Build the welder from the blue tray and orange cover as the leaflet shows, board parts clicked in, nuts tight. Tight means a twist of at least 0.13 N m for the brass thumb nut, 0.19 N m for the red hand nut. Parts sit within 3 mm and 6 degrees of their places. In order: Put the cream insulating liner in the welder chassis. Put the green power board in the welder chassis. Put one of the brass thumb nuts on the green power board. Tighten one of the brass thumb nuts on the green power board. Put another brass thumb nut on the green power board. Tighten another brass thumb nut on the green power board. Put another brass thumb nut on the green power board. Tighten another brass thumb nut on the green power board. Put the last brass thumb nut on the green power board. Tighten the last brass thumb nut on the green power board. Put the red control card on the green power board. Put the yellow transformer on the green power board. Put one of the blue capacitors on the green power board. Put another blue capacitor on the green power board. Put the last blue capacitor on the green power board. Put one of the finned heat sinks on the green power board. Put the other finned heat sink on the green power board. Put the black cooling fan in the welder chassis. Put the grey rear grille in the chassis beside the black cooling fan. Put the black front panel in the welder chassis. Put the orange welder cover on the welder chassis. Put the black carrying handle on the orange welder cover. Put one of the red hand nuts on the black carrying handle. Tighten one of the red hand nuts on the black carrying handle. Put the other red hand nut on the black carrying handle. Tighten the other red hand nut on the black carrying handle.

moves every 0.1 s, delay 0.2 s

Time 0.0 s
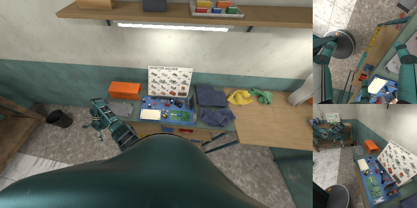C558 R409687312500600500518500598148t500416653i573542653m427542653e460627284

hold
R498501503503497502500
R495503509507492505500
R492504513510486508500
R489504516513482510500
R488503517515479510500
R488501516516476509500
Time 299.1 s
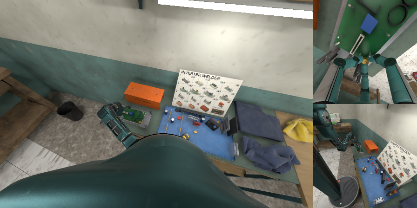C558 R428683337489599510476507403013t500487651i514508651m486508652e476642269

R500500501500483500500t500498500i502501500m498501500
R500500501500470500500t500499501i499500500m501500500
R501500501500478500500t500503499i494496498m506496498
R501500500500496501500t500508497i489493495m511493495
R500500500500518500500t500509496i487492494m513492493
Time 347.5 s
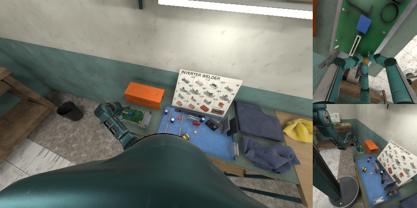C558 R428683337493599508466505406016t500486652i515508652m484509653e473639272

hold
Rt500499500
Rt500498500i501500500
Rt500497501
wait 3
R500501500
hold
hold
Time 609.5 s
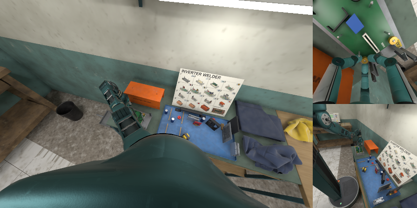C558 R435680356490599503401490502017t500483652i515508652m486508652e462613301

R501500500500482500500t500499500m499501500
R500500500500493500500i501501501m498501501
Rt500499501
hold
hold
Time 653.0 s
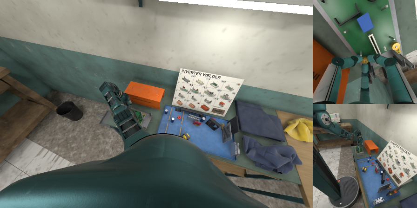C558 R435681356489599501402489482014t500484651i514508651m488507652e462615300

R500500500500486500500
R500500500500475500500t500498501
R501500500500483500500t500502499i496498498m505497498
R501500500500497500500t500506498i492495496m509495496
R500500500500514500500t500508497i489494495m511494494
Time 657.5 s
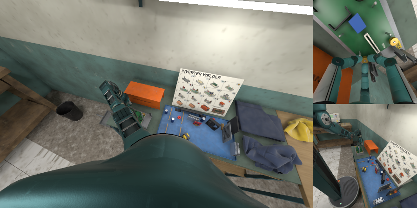C558 R435680356489599502401490493016t500483652i515508652m487508651e462615300

R500500500500515500500t500509496i487492493m513493493
R500500500500525500500t500504498i492495496m507496496
R500499500500517500500t500501500i498499499m502499499
R500499500500503500500t500499500i501501500m499501500
R500500500500486500500t500498500i502501500m498501500
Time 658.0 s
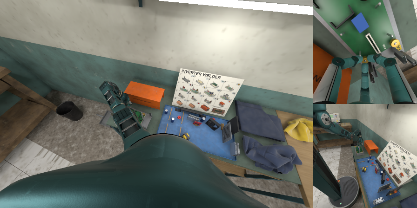C558 R435681356489599502401489492013t500485651i514508652m488507651e462614301

R500500500500475500500t500499501i499499500m500500501
R500500500500482500500t500503500i494497498m504498499
R501500500500497500500t500506498i491495496m508495496
R500500500500515500500t500504498i493496497m506496497
R500500500500525500500i495497498m505497498
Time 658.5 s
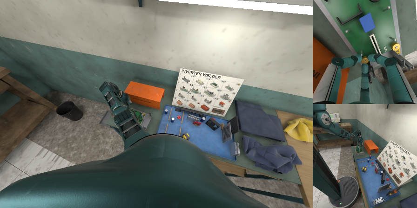C558 R435681356489599500403489478016t500483652i515508652m487508652e463617299

R501500500500517500500t500501500i498499500m501499500
R500500500500503500500t500499500i501500500m499501500
R500500500500486500500t500498500i501501500m498501500
R500500500500475500500t500499500i498499499m501500500
R501500500500483500500t500504499i494496497m505497498
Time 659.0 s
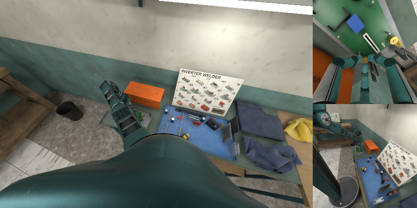C558 R435681356489599503401489502015t500484652i514508652m487507652e462613301

R501500500500497500500t500507498i490494495m509495496
R500500500500514500500t500507497i489494495m510494495
R500500500500525500500t500504498i492496496m507496496
R500500500500518500500t500501499i498499499m502499499
R500500500500503500500t500499500i501501500m499501500
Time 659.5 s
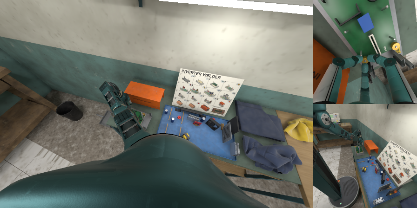C558 R435681356489599501402489482014t500485651i514508652m488507652e463616300

R500500501500486500500t500498500i502501500m498501500
R500500501500475500500t500499501i499499500m501500500
R500500500500482500500t500503499i494496497m505497498
R501500499500497499500t500507498i489494495m509495496
R500500500500514500500t500505498i491495496m507496497
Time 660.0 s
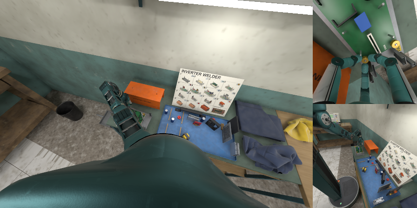C558 R435681356489599501402489483017t500483652i516509652m487508651e463616299

R500500500500525500500i494496497m506497497
R501500500500518500500t500501499i498499499m501499499
R501500500500503500500t500499500i501501500m499501500
R500500500500486500500t500498500i502501500m498501500
R500500500500475500500t500499501i499499500m500500501
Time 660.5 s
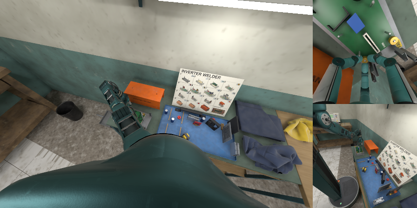C558 R435681356490599503401490502014t500484651i514508652m488507651e461613301

R500500500500482500500t500503499i494497497m504497498
R500500500500497500500t500506498i490494496m508495496
R500500500500514500500t500507497i490494495m509495495
R500499500500525500500
R501499500500519500500
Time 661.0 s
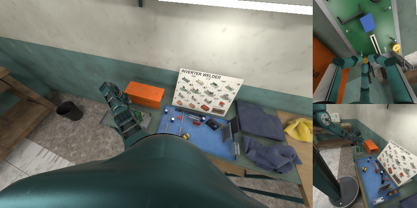C558 R435681356489599500403490479014t500484651i514508652m487507651e463617299

Ri490494495m509495496
Rt500506497
Rm509495495
Rt500505498i492495496m507496496
R500500500500499500500t500502500i497498499m502499499
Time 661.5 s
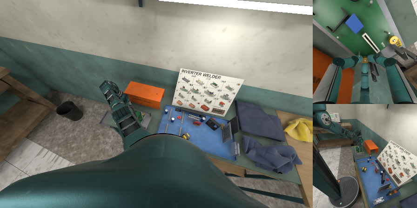C558 R435681356490599503401490503013t500485651i514508652m488507651e462613301

R500500500500496500500t500499500i501500500m499500500
R500500500500485500500t500499500m499501500
R500500500500476500500i498499499m501500500
R500500500500483500500t500505499i493496497m505497498
R500500500500497500500t500508497i489493495m510494495
R500500500500514500500
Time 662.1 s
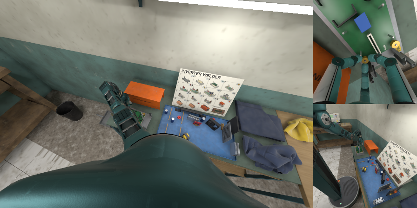C558 R435681356489599501402489483017t500483652i515509652m487508652e463616299

R500500499500525500500t500505498i493496497m507496497
R500500500500517500500t500501499i498499499m502499499
R500500500500502500500t500499500i501501500m499501500
R500500500500486500500t500498500i502501500m498501500
R500500500500476500500t500500501i498499499m501500500
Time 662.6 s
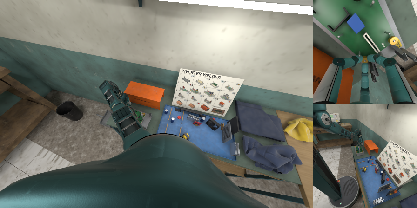C558 R435681356490599503401489502014t500484652i514508652m488507652e461613301

R500500500500483500500t500504499i494496498m505497498
R500500500500497500500t500508497i489494495m510494496
R500500500500514500500t500509495i487493493m512493493
R500500500500525500500t500506497i491495496m508495496
R500500500500518500500t500502499i497499499m502499499
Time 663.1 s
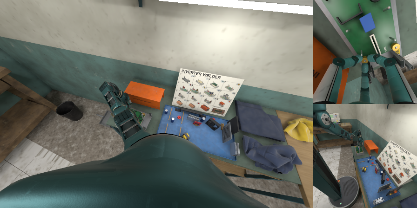C558 R435681356489599500403489479014t500484652i514508652m488507652e463617299

R500500500500503500500t500499500i501501500m499501500
R500500500500485500500t500498500i502501500m498501500
R500500500500475500500t500501501i499500500m498501501
R501500500500483500500t500503499i496497498m503498499
R501500500500497500500t500507497i490494495m509495496
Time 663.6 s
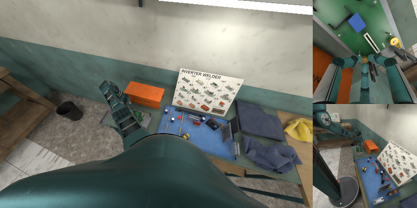C558 R435681356489599502401489493016t500483652i515509652m487507652e462615300

R500500500500514500500t500508496i488493494m512493494
R500500500500525500500t500505497i492495496m508496496
R500500500500518500500t500501500i498499499m502499499
R500499500500503500500t500499500i501501500m498501500
R500499500500486500500t500498500i502501500m498501500
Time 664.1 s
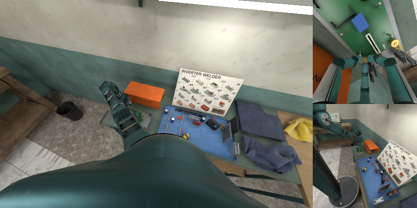C558 R435681356489599502401489497013t500484652i513508652m488507652e462614301

R500500500500475500500t500501500i499499500m501499500
R500500500500482500500t500505499i494497498m506497498
R500500500500497500500t500508497i490494495m510494495
R500500500500514500500
R500500500500525500500t500505498i494496497m506497497
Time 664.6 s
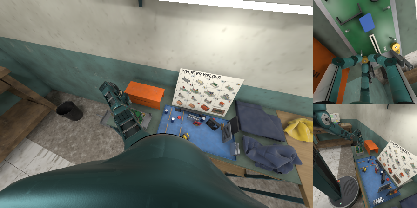C558 R435680356489599500403489478015t500484652i515508652m487507652e463617299

R500500500500518499500t500501499i498499499m501499499
R500500500500503500500t500499500i501501500m499501500
R500500500500486500500t500498500i502501500m498501500
R501500500500475500500t500501500i499500500m500500501
R500500500500482500500t500504498i494497497m505497498
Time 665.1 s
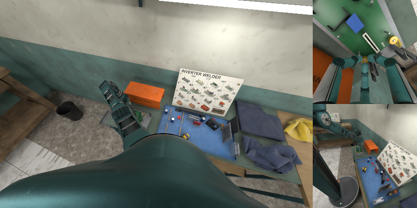C558 R435680356490599503401490501015t500483652i514508652m488507651e462613301

R500500500500497500500t500508497i490494496m509495496
R500500500500515500500t500508496i489494494m510494494
R500500500500525500500t500506497i492496496m507496496
R500500500500517500500t500502499i498499499m502499499
R500500500500503500500t500499500i501501500m499501500
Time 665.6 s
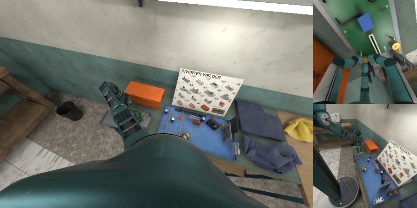C558 R435680356489599501401489487013t500485652i514508651m488507651e462615300

R500500500500486500500t500498500i502501500m498501500
R500500500500475500500t500499500i499500500m500500501
R500500500500483500500t500504499i495497498m505497498
R500500500500497500500t500508497i490494495m510494495
R500500500500514500500t500508497i489494495m511494494
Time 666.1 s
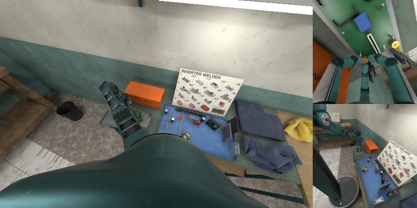C558 R435680356489599501402489482017t500483652i515509652m487508652e463616299

R500500500500525500500t500506497i492496496m507496496
R500500500500517500500t500502499i498499499m502499499
R500500500500503500500t500499500i501501500m499501500
R500500500500486500500t500498500i502501500m498501500
R500500500500475500500t500499500i500500501m500500501
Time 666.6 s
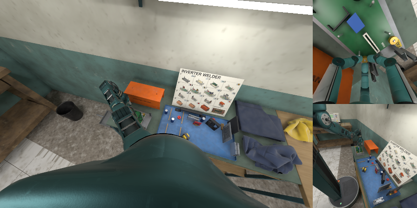C558 R435681356490599503401489501013t500484651i514508651m489507651e461613301

R500500500500483500500t500504499i495497498m505497498
R500500500500498500500t500508497i490494495m510494495
R500501500500514500500t500508497i489494494m511494494
R500500500500524500500
R500500500500518499500m509495495
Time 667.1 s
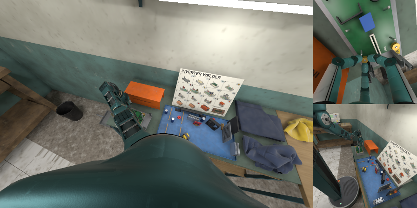C558 R435680356489599500403489480014t500484651i514508651m488507651e463617299

R500500500500507500500t500508496
hold
R500500500500500500500t500509496i489493494m510494494
Rt500507497i492495496m508495496
R500500499500499500500t500502499i497498499m503498499
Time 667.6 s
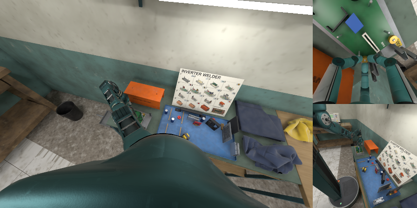C558 R435680356489599503401489503013t500484651i513508651m489506651e461613301

R500500499500496500500t500499500i501500500m499500500
R500500499500485500500t500499500i501501500m499501500
R501501500500476500500i499500500m501500500
R501500500500483500500t500505498i494497497m507496497
R500500500500497500500t500508497i489494495m511493494
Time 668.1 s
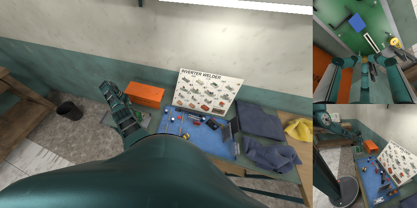C558 R435680356489599502401489493016t500483652i515508651m488507652e462615300

R500501500500514500500i491495496m510494495
R500500499500525500500t500504499i494497498m506496497
R500500499500517499500t500501499i498499499m502499499
R500501500500502500500t500499500i501501500m499501500
R500501500500486500500t500498500i502501500m498501500
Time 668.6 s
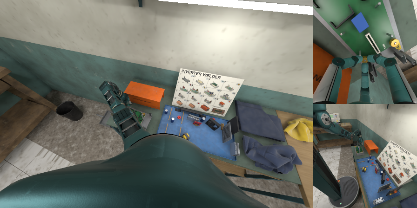C558 R435680356489599502401489492013t500485651i513508651m489506651e462614301

R500500500500476500500i500500501m501500500
R500500500500483500500t500503499i495497498m505497498
R500500500500497500500t500505498i493496497m508495497
R500500500500514500500t500504499i495497497m506497497
R500500500500525500500i496498498m505497498
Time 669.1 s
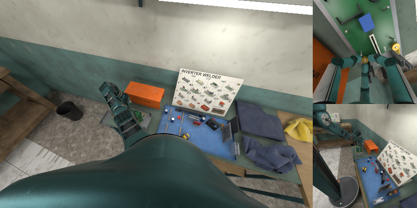C558 R435680356489599500403489478016t500483651i514508652m487507652e463617299

R500500500500517500500t500501500i499499500m501499500
R500500500500502500500t500499500i501500500m499501500
R500500500500486500500t500498500i501501500m498501500
R500500500500476500500t500500501i499500500m501499499
R500500500500483500500t500504499i495497498m506496498
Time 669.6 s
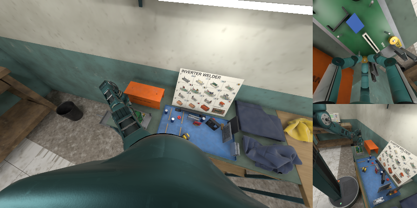C558 R435680356490599503401490501015t500483652i514508652m488507652e462613301

R501500500500497500500t500508497i491495496m509495495
R500500500500514500500i491495496m510494496
R500500500500525500500t500504498i494496497m507496497
R501500500500517500500t500501499i498499499m502499499
R501500500500503500500t500499500i501501500m499501500
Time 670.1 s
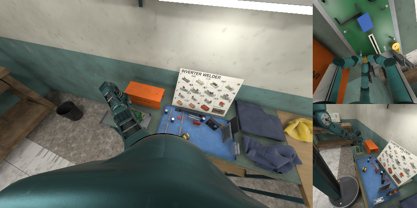C558 R435681356489599501402489482013t500484652i513508651m488507652e462616299

R500500500500486500500t500498500i502501500m498501500
R500500500500475500500t500500501i499500500m501499500
R500500500500483500500t500504499i495497498m506497498
R500500500500498500500t500507497i490494496m510494495
R500500500500514500500t500507497
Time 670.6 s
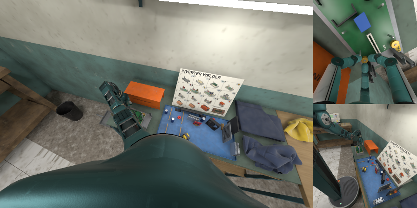C558 R435680356489599501402489482017t500482652i515509652m487508652e463616299

R500500500500524500500t500504498i494496497m507496496
R500500500500517499500t500501500i498499499m502499499
R500500500500503500500t500499500i501501500m499501500
R500500500500486500500t500498500i502501500m498501500
R501500500500475500500t500501500i499500500m501499500
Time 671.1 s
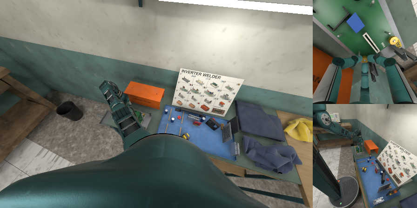C558 R435681356490599503401490502014t500484652i514508652m488507652e461613301

R501500500500483500500t500505499i494497498m506497498
R500500500500498500500t500508497i490494495m510494495
R500500500500514500500t500505498i492496497m508496496
R500500499500524500500t500504498i494497497m506497497
R500500499500517500500t500501499i498499499m501499499
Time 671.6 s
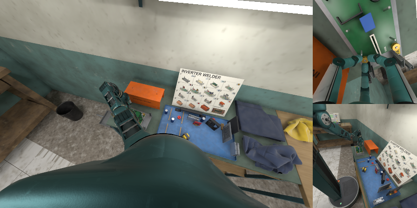C558 R435680356489599501403490479014t500484652i514508652m488507652e463617299

R500500500500503500500t500499500i501500500m499501500
R500500500500486500500t500499500i502501500m498501500
R500500500500475500500i499499500m501500500
R500500500500483500500t500504499i494497498m506497498
R500500500500498500500t500507497i490494495m509495495
